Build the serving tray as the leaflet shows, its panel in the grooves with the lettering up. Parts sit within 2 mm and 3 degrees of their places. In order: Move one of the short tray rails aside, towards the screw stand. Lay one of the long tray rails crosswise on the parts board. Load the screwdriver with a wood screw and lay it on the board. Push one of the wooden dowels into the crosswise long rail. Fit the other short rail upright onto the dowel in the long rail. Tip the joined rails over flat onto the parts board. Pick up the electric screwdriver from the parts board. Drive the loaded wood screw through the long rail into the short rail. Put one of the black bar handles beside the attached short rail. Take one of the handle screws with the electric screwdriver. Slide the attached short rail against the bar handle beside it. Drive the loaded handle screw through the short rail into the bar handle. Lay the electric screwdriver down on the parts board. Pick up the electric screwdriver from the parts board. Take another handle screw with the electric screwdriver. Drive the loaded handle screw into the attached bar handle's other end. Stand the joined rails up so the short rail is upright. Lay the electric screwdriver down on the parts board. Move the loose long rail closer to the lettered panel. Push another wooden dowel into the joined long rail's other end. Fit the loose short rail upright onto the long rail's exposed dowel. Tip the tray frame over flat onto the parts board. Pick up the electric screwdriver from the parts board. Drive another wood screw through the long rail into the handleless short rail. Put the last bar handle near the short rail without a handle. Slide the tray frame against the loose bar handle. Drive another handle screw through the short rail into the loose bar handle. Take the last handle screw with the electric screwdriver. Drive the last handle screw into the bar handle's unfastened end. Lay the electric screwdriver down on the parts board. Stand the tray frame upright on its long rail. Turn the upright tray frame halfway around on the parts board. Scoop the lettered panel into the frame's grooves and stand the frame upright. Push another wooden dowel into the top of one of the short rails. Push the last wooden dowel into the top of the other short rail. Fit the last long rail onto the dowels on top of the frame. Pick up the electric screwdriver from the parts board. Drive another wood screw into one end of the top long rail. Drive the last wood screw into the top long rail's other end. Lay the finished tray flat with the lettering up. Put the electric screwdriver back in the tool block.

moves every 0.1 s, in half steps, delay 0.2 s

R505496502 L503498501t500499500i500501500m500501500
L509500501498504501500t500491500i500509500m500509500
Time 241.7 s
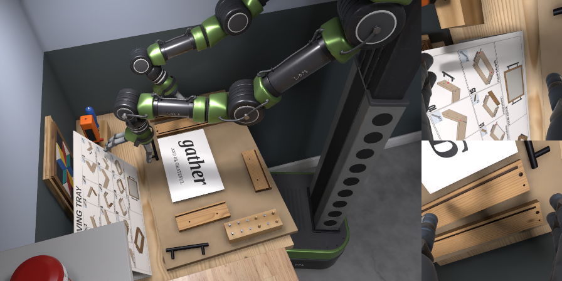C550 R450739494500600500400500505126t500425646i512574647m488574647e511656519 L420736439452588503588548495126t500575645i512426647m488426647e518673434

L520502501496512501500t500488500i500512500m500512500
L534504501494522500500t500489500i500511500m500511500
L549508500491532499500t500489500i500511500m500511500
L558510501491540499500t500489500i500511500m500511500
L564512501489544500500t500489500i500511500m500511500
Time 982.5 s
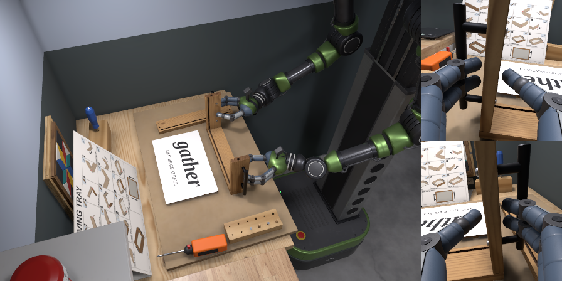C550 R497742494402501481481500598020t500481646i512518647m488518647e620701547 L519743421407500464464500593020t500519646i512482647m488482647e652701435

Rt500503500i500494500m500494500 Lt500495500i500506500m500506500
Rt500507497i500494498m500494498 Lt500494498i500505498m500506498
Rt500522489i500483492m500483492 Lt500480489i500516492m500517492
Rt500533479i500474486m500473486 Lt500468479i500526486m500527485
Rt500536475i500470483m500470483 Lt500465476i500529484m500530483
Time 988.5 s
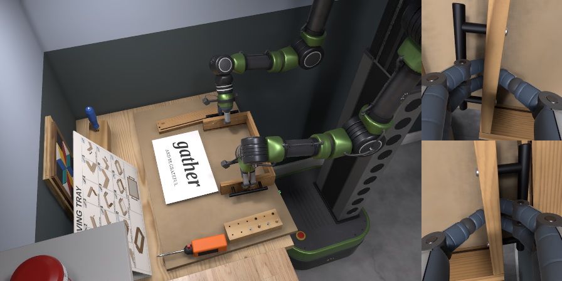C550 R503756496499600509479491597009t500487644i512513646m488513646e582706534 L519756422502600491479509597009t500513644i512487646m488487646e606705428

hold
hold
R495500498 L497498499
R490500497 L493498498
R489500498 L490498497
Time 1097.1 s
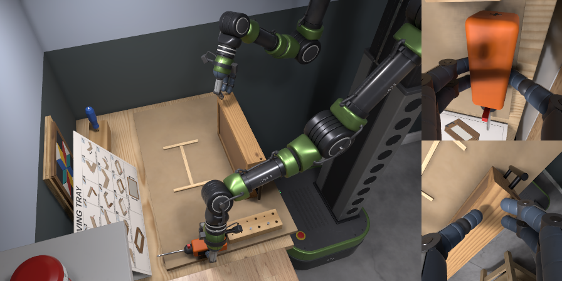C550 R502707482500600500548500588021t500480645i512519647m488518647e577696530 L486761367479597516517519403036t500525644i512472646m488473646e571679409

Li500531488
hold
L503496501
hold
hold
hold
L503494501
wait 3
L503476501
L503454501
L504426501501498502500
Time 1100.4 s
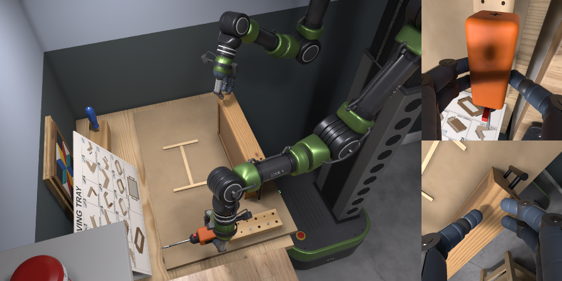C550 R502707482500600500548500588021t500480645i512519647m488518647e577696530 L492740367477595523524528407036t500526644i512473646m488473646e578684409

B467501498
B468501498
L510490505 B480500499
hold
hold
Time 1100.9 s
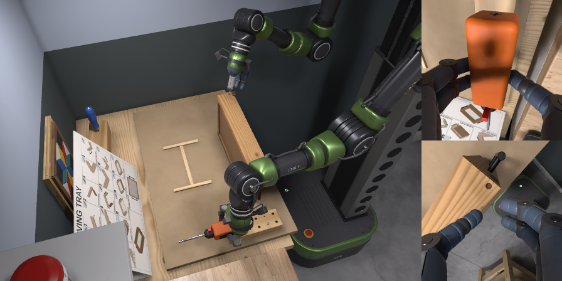C550 R518706487499600500548500588021t500480645i512519647m488518647e590696534 L507739372476594523523528407036t500526644i512473646m488473646e591684413

hold
hold
hold
hold
hold
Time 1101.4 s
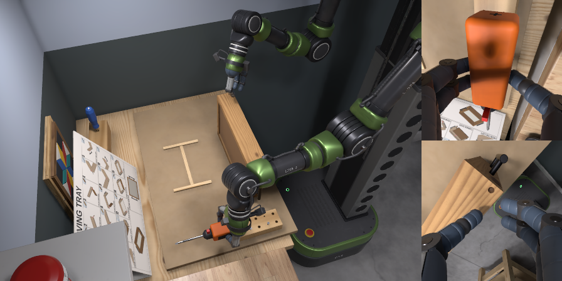C550 R512708486501600500548499588021t500480645i512519647m488518647e589696534 L502741371478595523523528407036t500526644i512473646m488473646e590684413

hold
hold
hold
hold
hold
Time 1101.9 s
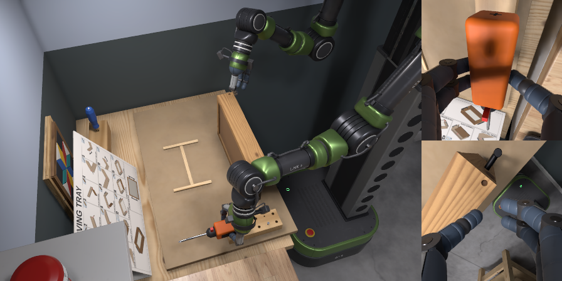C550 R514707486501600500548500588021t500480645i512519647m488518647e589696534 L503741372478595523523528407036t500526644i512473646m488473646e590684413

L508488504505494502500
L509484507513490506500
L507478508522482509500
L508474510529478511500
R498500501 L510472509534472511500
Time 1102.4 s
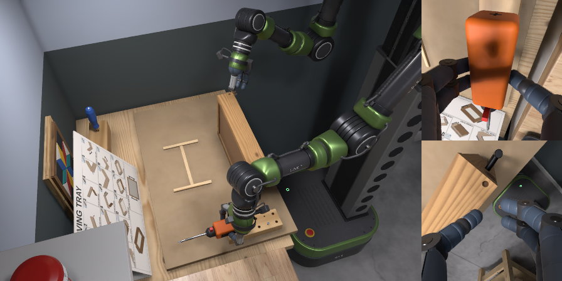C550 R515707486500600500548500588021t500480645i512519647m488518647e589696534 L504739373474593527527534410036t500526644i512473646m488473646e591684413

L513470512536472513500
L513468512536470513500
L514466514538470512500
L514466514538470512500
L514468514538470512500
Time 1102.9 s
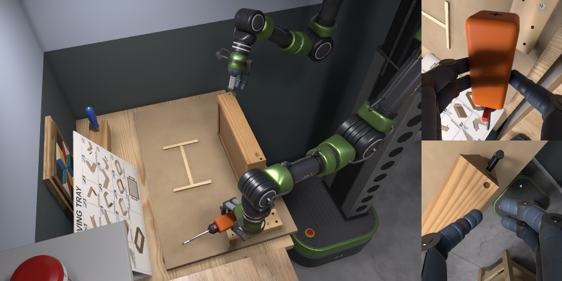C550 R514707486500600500548500588021t500480645i512519647m488518647e589696534 L505733375459581542540557428036t500526644i512473646m488473646e594685410

L515468514538470510500
L515468514538470510500
L515466514539472509500
L517468513539472509500
L518468515539470509500
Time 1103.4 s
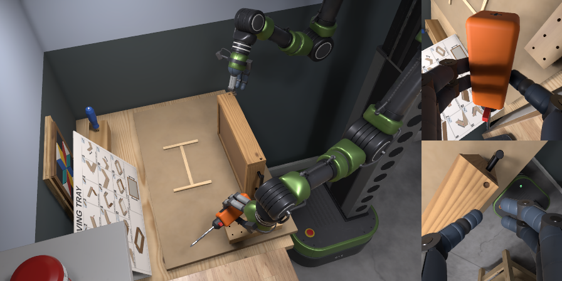C550 R514707486500600500548500588021t500480645i512519647m488518647e589696534 L507727378443565551547576456036t500526644i512473646m488473646e600687409

L520470514538470510500
L520470514537470508500
L522470513539470507500
L522470513539470507500
L522472513539468507500
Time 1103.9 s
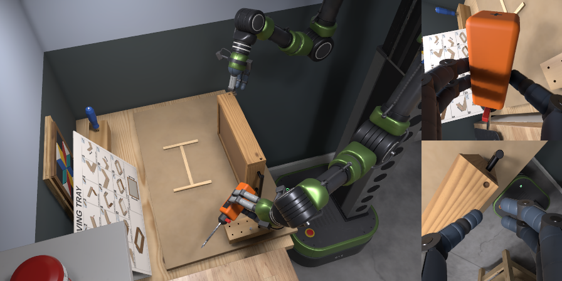C550 R514707486500600500548500588021t500480645i512519647m488518647e589696534 L510720380429546552548587489036t500526644i512473646m488473646e606690410

L524472513538468506500
L524474513538468506500
L526476512538470506500
L526476512538470506500
L527478511538470506500
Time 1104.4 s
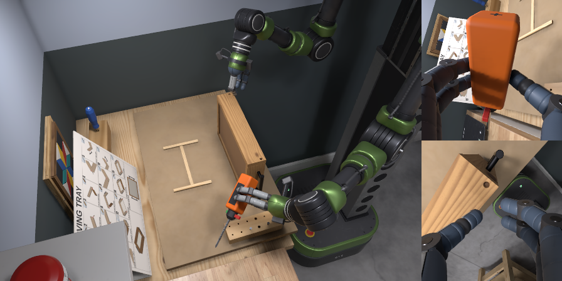C550 R514707486500600500548500588021t500480645i512519647m488518647e589696534 L515715383415528544542586527036t500526644i512473646m488473646e614693415

L529478511537470504500
L529480511539470503500
L529480511539470503500
L531484510539470503500
L532486508539470503500
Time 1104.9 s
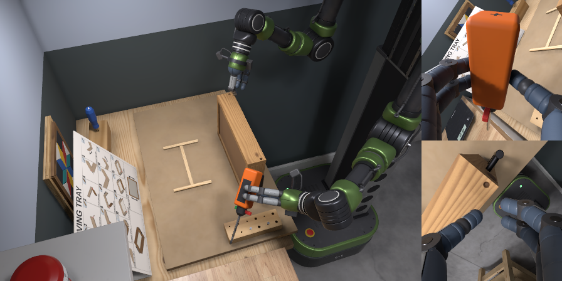C550 R514707486500600500548500588021t500480645i512519647m488518647e589696534 L519711384407517531532577555036t500526644i512473646m488473646e623696422

L532488508540472500500t500465484i500531487m500531487
L532490506540472500500
L532492506540474500500
L534494505540474500500
L536494504542474498500
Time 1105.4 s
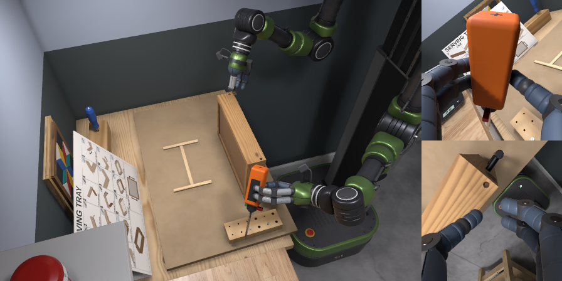C550 R514707486500600500548500588021t500480645i512519647m488518647e589696534 L526709385401510513517555582036t500526644i512473646m488474646e631697430

L536496504544474497500
L533498503544474497500
L535500502543476495500
L534502501541476496500
L534502501540476494500
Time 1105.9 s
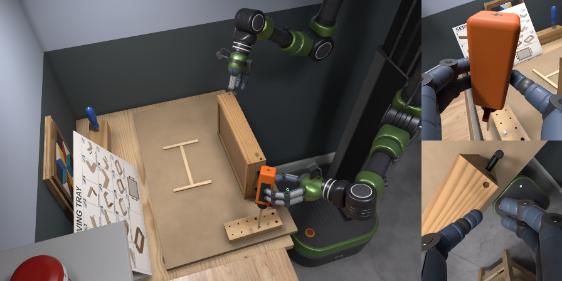C550 R514707486500600500548500588021t500480645i512519647m488518647e589696534 L533709385401511498501527596036t500526644i512473646m488474646e637697439

L532508499538476493500
L528514501534480494500
L520528501522486496500
L511536502
L505530502
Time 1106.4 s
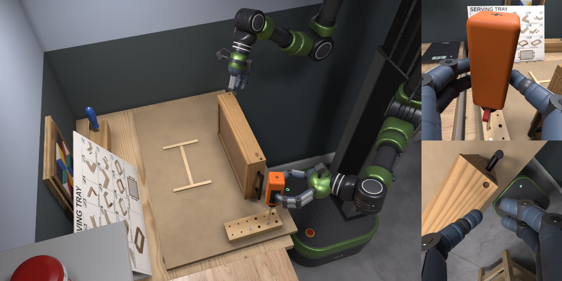C550 R514707486500600500548500588021t500480645i512519647m488518647e589696534 L538711384402516488488505599036t500526644i512473646m488474646e641697446

L503516501
hold
hold
hold
L501506502
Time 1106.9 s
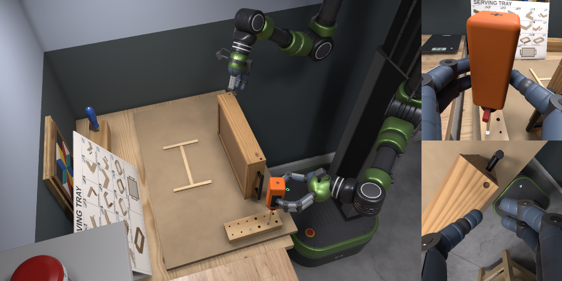C550 R514707486500600500548500588021t500480645i512519647m488518647e589696534 L538716384402517487487504599036t500526644i512473646m488474646e642697446

L498514501
L498518501
L498514501
L501508502
hold
hold
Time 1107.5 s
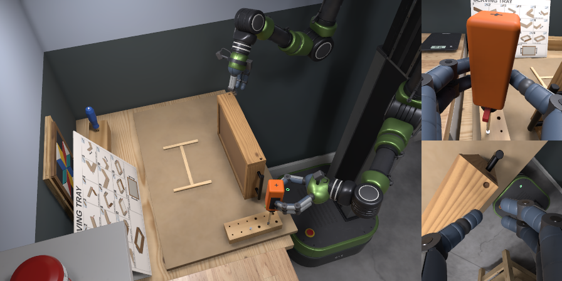C550 R514707486500600500548500588021t500480645i512519647m488518647e589696534 L538719384402517487487504599036t500526644i512473646m488474646e641697446

hold
hold
L503500501
L503502501
L503504501
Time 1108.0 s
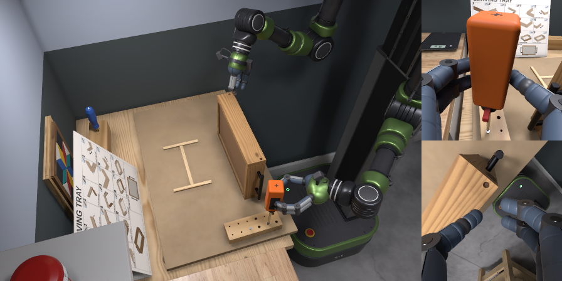C550 R514707486500600500548500588021t500480645i512519647m488518647e589696534 L538719384402517487487504599036t500526644i512473646m488474646e641697446

L503504501
L503506501
L503506501
L501506502502500499500
L501504502
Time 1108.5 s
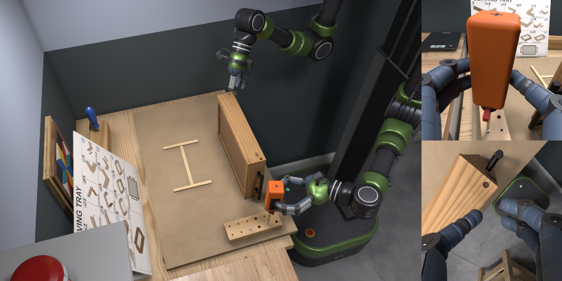C550 R514707486500600500548500588021t500480645i512519647m488518647e589696534 L538720384402516487487504599036t500526644i512473645m488474646e641697445

hold
hold
hold
hold
hold
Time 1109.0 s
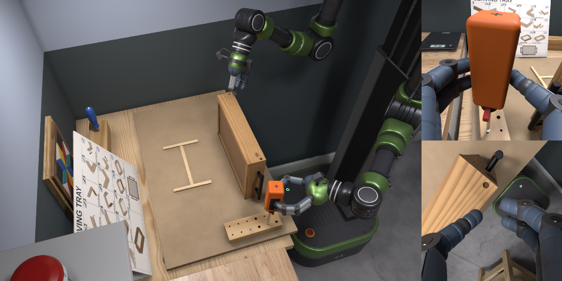C550 R514707486500600500548500588021t500480645i512519647m488518647e589696534 L538720384402516487487503599036t500526644i512473645m488474646e641697445

hold
hold
L503502501
hold
hold
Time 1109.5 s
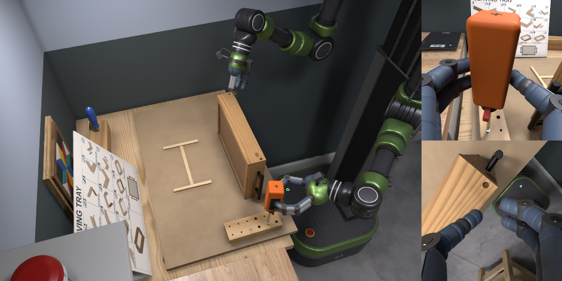C550 R514707486500600500548500588021t500480645i512519647m488518647e589696534 L538720384402516487487503599036t500526644i512473645m488474646e641697445

L503490501
L503478501
L503466501
L503456501
L503450503
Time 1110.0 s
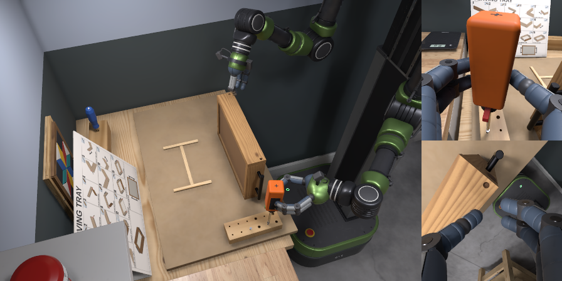C550 R514707486500600500548500588021t500480645i512519647m488518647e589696534 L538717384402517487487503599036t500526644i512473645m488474646e641697446

L501446504
L501446504
L501450502
L503466501
L503480501
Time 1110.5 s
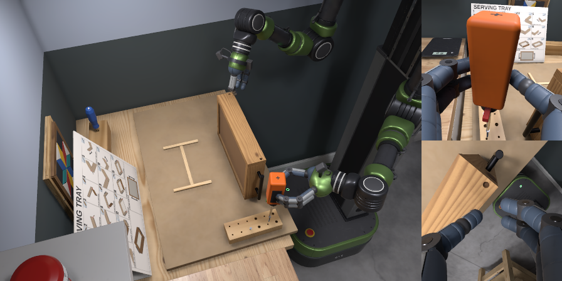C550 R514707486500600500548500588021t500480645i512519647m488518647e589696534 L538707384402517487487503599036t500526644i512473645m488474646e642696446

L503492501
hold
hold
R508500516500496506500 L489488517499500503500
R515502535498490511500 L474476535
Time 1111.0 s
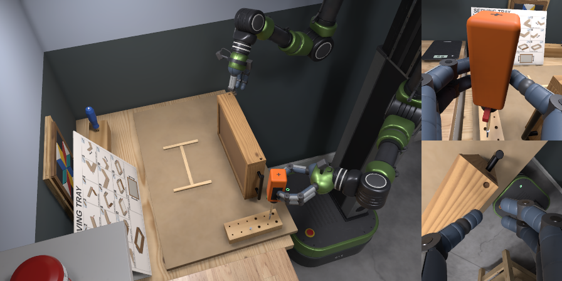C550 R514707486500600500548500588021t500480645i512519647m488518647e589696534 L538705384402517487487503599036t500526644i512473645m488474646e642697446

R523512560497484520500 L455460559497500503500
R528524577496480525500 L442448576498500505500
R533546588495476527500 L434440589496498506500
R534566590495476527500 L431436597
R531580580496478525500 L429434600498498505500
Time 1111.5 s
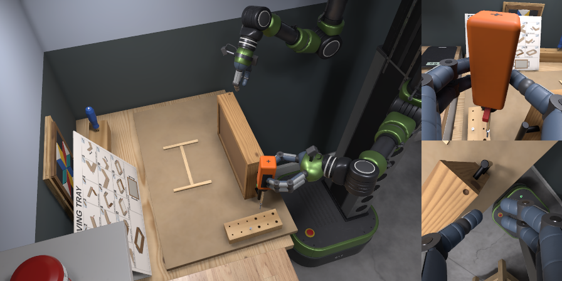C550 R518712499486599497536508593021t500480645i512519647m488518647e603698541 L527697397402515486486505599036t500526644i512473645m488474646e646696446

R526580567497482522500 L430434601498500505500
R520570550498486518500 L431434603498500507500
R515554535498490513500 L433436605498500505500
R509532520499494509500 L439436609498498505500
L445436613
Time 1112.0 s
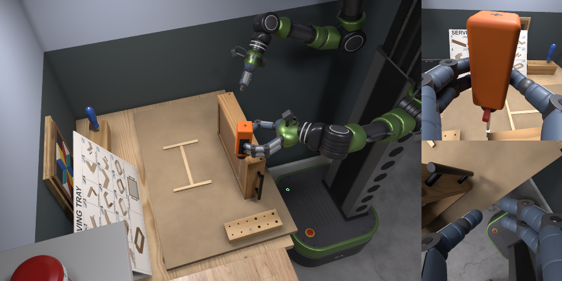C550 R522726511474596492524514596021t500480645i512519647m488518647e624695543 L513686415402512485485506599036t500526644i512473645m488474646e648696441

R504504505 L453436619t500465485m500531487
L458438621499500504500
L468440626
L480444628501498502500
L494448632
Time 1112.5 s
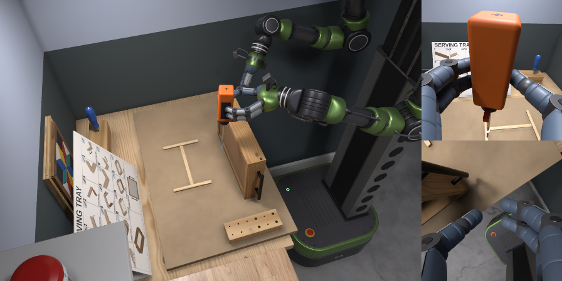C550 R522728512472596492523515596021t500480645i512519647m488518647e626695543 L502673441402510483483506598036t500527645i512474645m488474646e641697435

L505452632502498499500
L515456633503500497500
L524460634503500497500
L534466632502500495500
L539472628504498494500
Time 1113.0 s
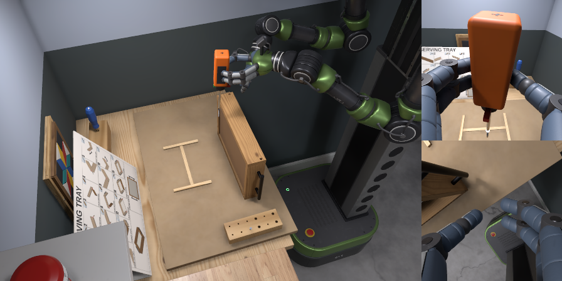C550 R522728512472596492523515596021t500480645i512519647m488518647e626695543 L503665466402512482482505598036t500527645i512474645m488474646e633698435

L541482615
L539496597505498496500
L527514563
L516528533
L508526510
